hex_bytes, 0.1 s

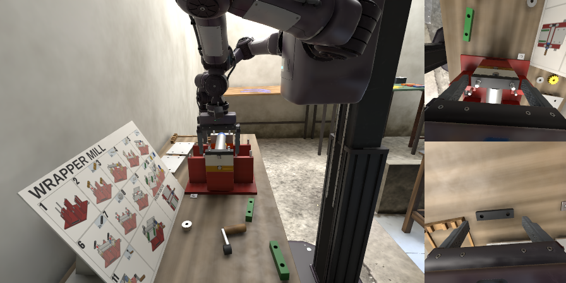R -41 381 1116, 0 100 0, -16 0 -99, 105. L 11 281 696, 0 100 0, -100 0 7, 105. Base. Camera 440, -1 34 94, 100 4 0

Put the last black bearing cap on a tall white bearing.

8107F88678008008000AD8008008008008008000B0800800800
